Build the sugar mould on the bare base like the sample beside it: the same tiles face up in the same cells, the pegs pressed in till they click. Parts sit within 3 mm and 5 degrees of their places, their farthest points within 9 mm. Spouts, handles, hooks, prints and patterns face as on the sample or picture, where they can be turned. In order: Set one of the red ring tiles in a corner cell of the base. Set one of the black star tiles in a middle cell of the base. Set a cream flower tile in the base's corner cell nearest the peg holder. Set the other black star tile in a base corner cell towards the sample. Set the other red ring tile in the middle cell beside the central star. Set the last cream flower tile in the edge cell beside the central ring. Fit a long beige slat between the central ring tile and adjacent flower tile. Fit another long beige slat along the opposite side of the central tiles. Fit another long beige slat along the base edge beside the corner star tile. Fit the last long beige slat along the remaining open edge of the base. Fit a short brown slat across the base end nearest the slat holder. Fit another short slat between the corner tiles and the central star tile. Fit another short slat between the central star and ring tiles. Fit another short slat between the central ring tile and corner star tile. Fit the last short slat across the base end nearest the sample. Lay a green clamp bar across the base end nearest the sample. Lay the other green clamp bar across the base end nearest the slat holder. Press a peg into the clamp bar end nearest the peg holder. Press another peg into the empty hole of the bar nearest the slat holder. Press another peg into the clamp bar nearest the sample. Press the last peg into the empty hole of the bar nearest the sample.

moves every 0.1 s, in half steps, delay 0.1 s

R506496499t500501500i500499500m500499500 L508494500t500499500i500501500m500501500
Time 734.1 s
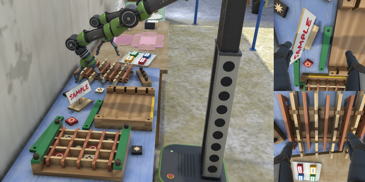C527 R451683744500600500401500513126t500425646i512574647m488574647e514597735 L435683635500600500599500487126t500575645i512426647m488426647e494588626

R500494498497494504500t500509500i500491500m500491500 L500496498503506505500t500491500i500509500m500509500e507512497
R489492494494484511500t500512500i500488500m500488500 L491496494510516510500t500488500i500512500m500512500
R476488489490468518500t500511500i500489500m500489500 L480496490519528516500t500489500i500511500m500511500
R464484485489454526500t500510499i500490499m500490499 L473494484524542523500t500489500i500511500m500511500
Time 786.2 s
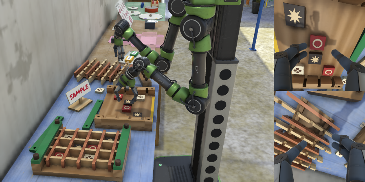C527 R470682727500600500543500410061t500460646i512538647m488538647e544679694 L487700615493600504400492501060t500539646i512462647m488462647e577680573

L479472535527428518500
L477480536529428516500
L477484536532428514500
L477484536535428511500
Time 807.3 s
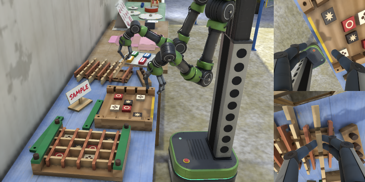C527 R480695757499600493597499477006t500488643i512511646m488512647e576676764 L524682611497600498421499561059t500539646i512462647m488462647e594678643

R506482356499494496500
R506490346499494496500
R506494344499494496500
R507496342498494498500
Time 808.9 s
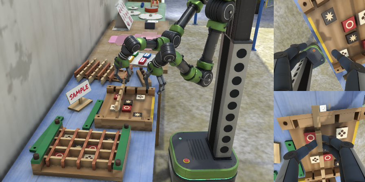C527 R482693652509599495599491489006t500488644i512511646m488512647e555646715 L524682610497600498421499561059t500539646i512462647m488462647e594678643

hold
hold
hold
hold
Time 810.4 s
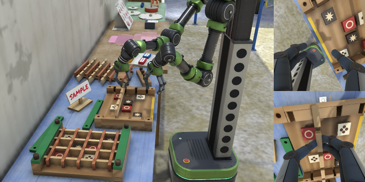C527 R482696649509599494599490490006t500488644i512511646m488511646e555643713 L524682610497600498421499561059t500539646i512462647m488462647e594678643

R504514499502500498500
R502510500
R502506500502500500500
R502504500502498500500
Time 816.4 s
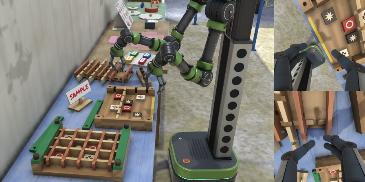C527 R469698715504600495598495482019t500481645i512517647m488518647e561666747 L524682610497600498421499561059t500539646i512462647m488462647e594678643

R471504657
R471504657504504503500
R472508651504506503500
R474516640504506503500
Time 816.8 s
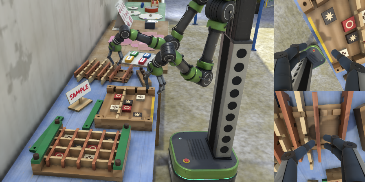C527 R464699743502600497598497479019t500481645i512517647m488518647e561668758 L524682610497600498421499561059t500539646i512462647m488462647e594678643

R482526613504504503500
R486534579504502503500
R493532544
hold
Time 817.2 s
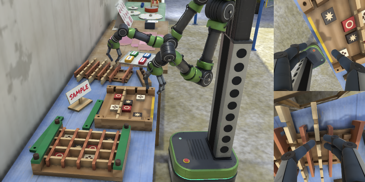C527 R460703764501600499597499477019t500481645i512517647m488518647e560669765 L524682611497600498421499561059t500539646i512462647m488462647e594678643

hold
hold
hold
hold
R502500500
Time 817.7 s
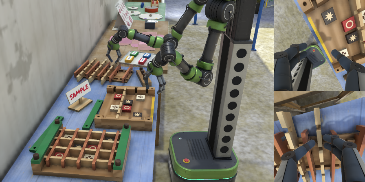C527 R459705767500600500597500477019t500481645i512517647m488518647e561669766 L524682611497600498421499561059t500539646i512462647m488462647e594678643

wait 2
R500510498
R500520498
R502528500
R502528500
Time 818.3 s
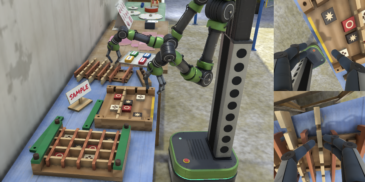C527 R459707766500600500597500477019t500481645i512517647m488518647e561669765 L524682610497600498421499561059t500539646i512462647m488462647e594678643

hold
R502508500
hold
hold
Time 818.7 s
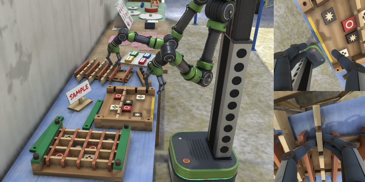C527 R459711766500600500597500477019t500481645i512517647m488518647e562669765 L524682610497600498421499561059t500539646i512462647m488462647e594678643

hold
R502500502502502500500t500504500i500495500m500495500
hold
Rt500504500i500495500m500495500
R502500500t500505500i500495500m500494500
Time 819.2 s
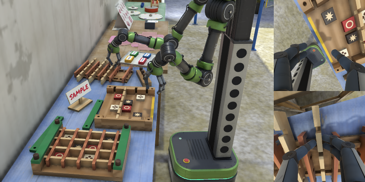C527 R459711766500600500597500476013t500484645i512514647m488514647e562669765 L524682610497600498421499561059t500539646i512462647m488462647e594678643

Rt500500501i500495500m500494500
Rt500505498i500496498m500495498
Rt500517491i500487494m500487493
Rt500529483i500479489m500479488
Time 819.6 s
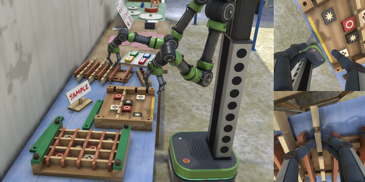C527 R459711766500600500597500476009t500485646i512511647m488512647e562669765 L524682610497600498421499561059t500539646i512462647m488462647e594678643

Rt500531481i500476488m500476487
R502496502t500529482i500476487m500475487
R502484502498500502500t500528483
R502468502495500503500
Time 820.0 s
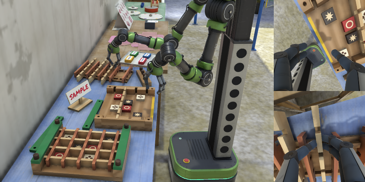C527 R459712766500600500597500476006t500488644i512511646m488512646e562669765 L524682610497600498421499561059t500539646i512462647m488462647e594678643

R502452502491500502500
R502442502489500502500
R502442502491500502500
R502452500493500503500
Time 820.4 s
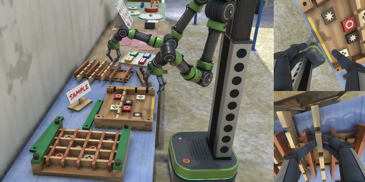C527 R459703767499600496597500476006t500488644i512511646m488512646e561669766 L524682610497600498421499561059t500539646i512462647m488462647e594678643

R502470500496500501500
hold
hold
hold
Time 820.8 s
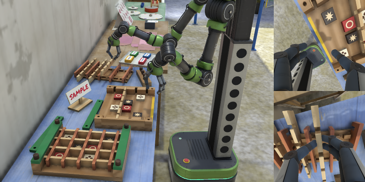C527 R459699766498600494597500476006t500488644i512511646m488512646e560668767 L524682610497600498421499561059t500539646i512462647m488462647e594678643

hold
R506484489
R512470472
R522464439498498500500
R532468409498496498500
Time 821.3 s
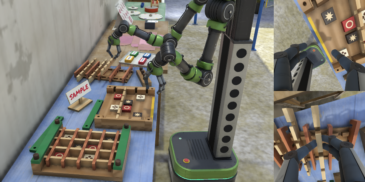C527 R460696763498600494597500476006t500488644i512511646m488512646e560668766 L524682611497600498421499561059t500539646i512462647m488462647e594678643

R542478382500496498500
R547488365500496498500
R551494355500496498500
R553494354501496496500
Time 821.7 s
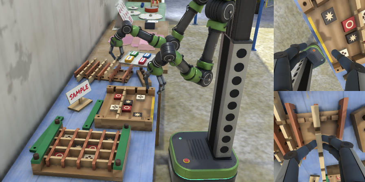C527 R467692742499600494598499478006t500488644i512511646m488512646e563669759 L524682610497600498421499561059t500539646i512462647m488462647e594678643

R553494354501494496500
R551494353
R551496353498494498500
R551496353498496498500
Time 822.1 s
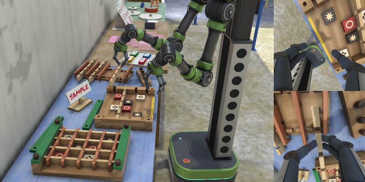C527 R476692716501600495598498481006t500488644i512511646m488512646e565669749 L524682610497600498421499561059t500539646i512462647m488462647e594678643

R553494354501496496500
R551494353501496496500
R551494353500494498500
R551494353498494498500
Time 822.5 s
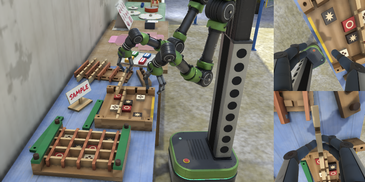C527 R485691689504600496599496484006t500488644i512511646m488512646e565666738 L524682610497600498421499561059t500539646i512462647m488462647e594678643

R553494354498494498500
R553496358500496498500
R549504367500496498500
R542512382500496498500t500527484i500475487m500474486
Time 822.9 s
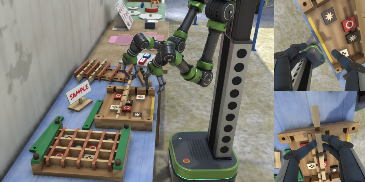C527 R493691663505600497599495487006t500488644i512511646m488512646e565660725 L524682610497600498421499561059t500539646i512462647m488462647e594678643

R532522411
R523526443498498500500
R513520474
R506510491
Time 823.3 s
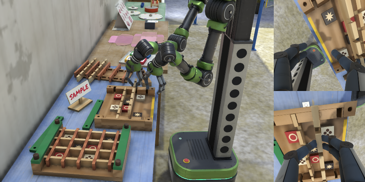C527 R499695647506600498599494489006t500488644i512511646m488511646e565653714 L524682610497600498421499561059t500539646i512462647m488462647e594678643

hold
hold
hold
R502506502500500498500
R501512504502500498500
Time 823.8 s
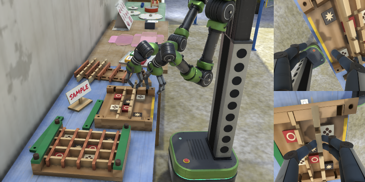C527 R499696647506600497599494489006t500488644i512511646m488511646e566653714 L524682610497600498421499561059t500539646i512462647m488462647e594678643

R501512504504500499500
R502508502
R504504501
R504504499500498500500
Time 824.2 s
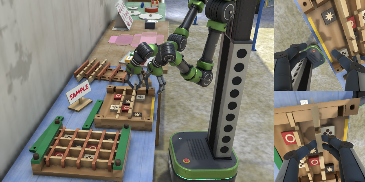C527 R499698647507600499599493489006t500488644i512511646m488511646e565652713 L524682610497600498421499561059t500539646i512462647m488462647e594678643

R502504498
R500506498498500500500
R500506498496500501500
R502508502494500501500
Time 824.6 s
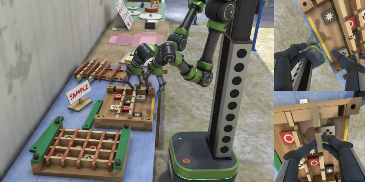C527 R499699646507600499599493489006t500488644i512511646m488511646e565652713 L524682610497600498421499561059t500539646i512462647m488462647e594678643

R503510507
R502510509
R502514509498500500500
R503516507496500501500
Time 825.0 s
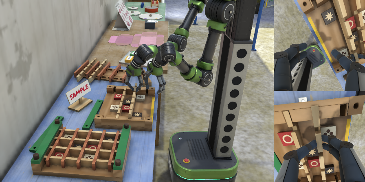C527 R499701647507600497599493489006t500488644i512511646m488511646e566653714 L524682610497600498421499561059t500539646i512462647m488462647e594678643

hold
R501506504
hold
Rt500527485m500474485
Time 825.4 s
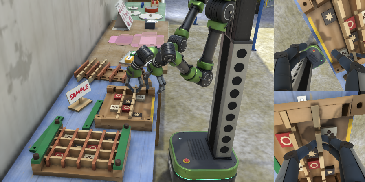C527 R499704647507600495599493490006t500488644i512511646m488511646e566654715 L524682610497600498421499561059t500539646i512462647m488462647e594678643

hold
R501500504
R503508505
R503520505
R503526505
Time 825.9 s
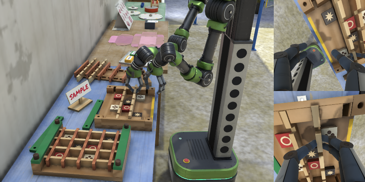C527 R499704647507600495599493489006t500488644i512511646m488511646e566654715 L524682610497600498421499561059t500539646i512462647m488462647e594678643

R501524504
R501516504
hold
hold
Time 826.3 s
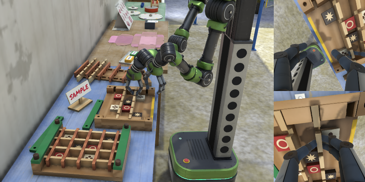C527 R499708647507600495599493489006t500488644i512511646m488511646e567655716 L524682610497600498421499561059t500539646i512462647m488462647e594678643

hold
R502500502t500520490i500481491m500479490
R502502502t500507497i500493497m500493497
Rt500499500i500501500m500501500
Rt500498500i500502500m500502500
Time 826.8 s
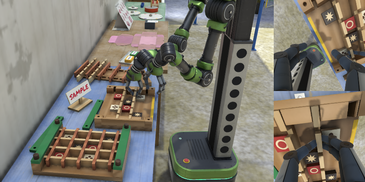C527 R499709647507600496599493489007t500487644i512511646m488511646e566654716 L524682610497600498421499561059t500539646i512462647m488462647e594678643

Rt500497500i500503500m500503500
hold
hold
R502480502i500503500m500503500
R501460504t500499501
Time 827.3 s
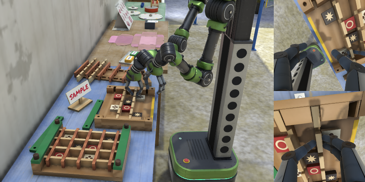C527 R499709647507600495599493489014t500484644i512515646m488515647e566655716 L524682610497600498421499561059t500539646i512462647m488462647e594678643

R494440521t500498501
R481434543500502500500
R464448580
R450468610502504500500i500501500
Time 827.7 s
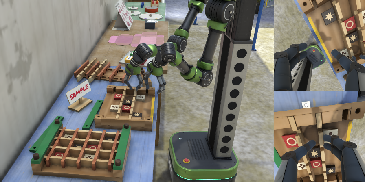C527 R497699651506600495599493489018t500482645i512517646m488517647e566655717 L524682610497600498421499561059t500539646i512462647m488462647e594678643

R439486631502504502500
R436494636502504502500
R436498636502504502500t500499500
R436500636502504502500
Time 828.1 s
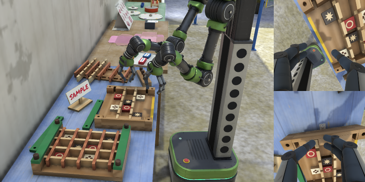C527 R486697674505600495599494487019t500482645i512518646m488518647e564661728 L524682610497600498421499561059t500539646i512462647m488462647e594678643

R436502636502504502500
R436504638502504502500
R434502638502504502500
R436502638504504503500
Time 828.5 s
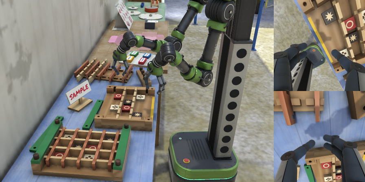C527 R474697698504600496599495484020t500481645i512518646m488518647e561664738 L524682610497600498421499561059t500539646i512462647m488462647e594678643

R436502636504504503500
R436502636504504503500
R436502636502504502500
R436502638502504502500
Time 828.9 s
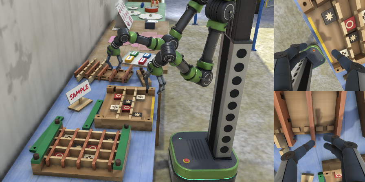C527 R462698722503600498598497482020t500481645i512518646m488518647e557664748 L524682610497600498421499561059t500539646i512462647m488462647e594678643

R436502638502506502500
R434502636
R436502636501504504500
R437504634501504504500
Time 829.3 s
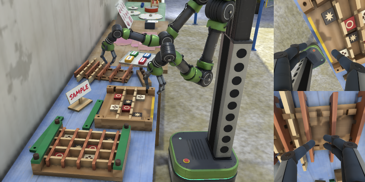C527 R451699746502600498598497479020t500481645i512518646m488518647e551662756 L524682610497600498421499561059t500539646i512462647m488462647e594678643

R443512625
R450520608502504502500
R464530577
R480534549502502502500
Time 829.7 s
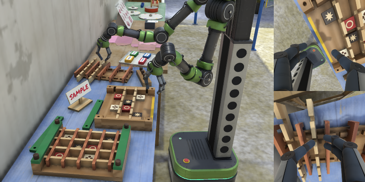C527 R440702767501600499597499477020t500481645i512518646m488518647e544656765 L524682611497600498421499561059t500539646i512462647m488462647e594678643

R491524523
hold
hold
hold
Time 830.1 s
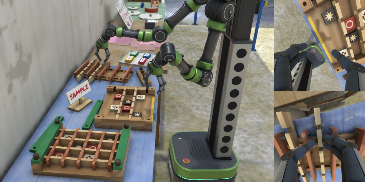C527 R438706772500600499597499476020t500481645i512518646m488518647e542655767 L524682610497600498421499561059t500539646i512462647m488462647e594678643

R502510500502500500500
R502520500
R502528498
R502526500
R504518501
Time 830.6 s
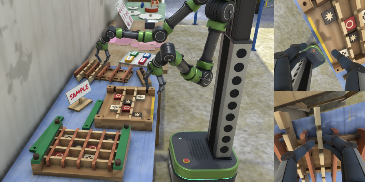C527 R438709772500600500597500476020t500481645i512518646m488518647e542655767 L524682611497600498421499561059t500539646i512462647m488462647e594678643

hold
hold
hold
R502500500t500503500i500497500m500496500
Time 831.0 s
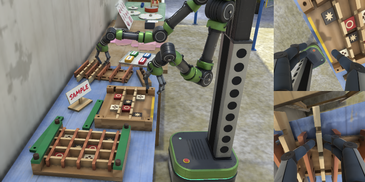C527 R438711772500600500597500476020t500481645i512518646m488518647e542655767 L524682611497600498421499561059t500539646i512462647m488462647e594678643

Rt500504500i500496500m500495500
R500500500t500504500i500496500m500495500
Rt500504500i500496500m500495500
Rt500504500i500496500m500495500
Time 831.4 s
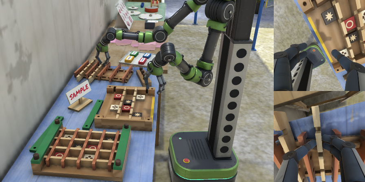C527 R438711772500600500597500476012t500485645i512514646m488513647e542655767 L524682610497600498421499561059t500539646i512462647m488462647e594678643

Rt500499500i500496500m500500499
Rt500505498i500497499m500495498
Rt500517492i500488495m500485494
Rt500528484i500480490m500477489
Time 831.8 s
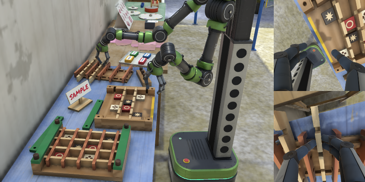C527 R438711772500600500597500476009t500486645i512512647m488512647e542655767 L524682610497600498421499561059t500539646i512462647m488462647e594678643

R502496500t500530482i500477488m500474487
R504484501498500502500
R502470502495500503500m500474486
R502452502493500503500i500477488
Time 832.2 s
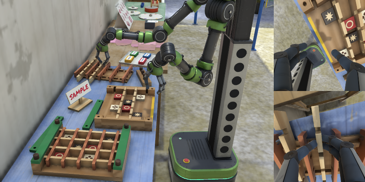C527 R438710771500600499597500476006t500488644i512512646m488512647e542655767 L524682610497600498421499561059t500539646i512462647m488462647e594678643

R502440502491500502500
R502442500491500502500
R504452503493500503500
R504470501496500501500
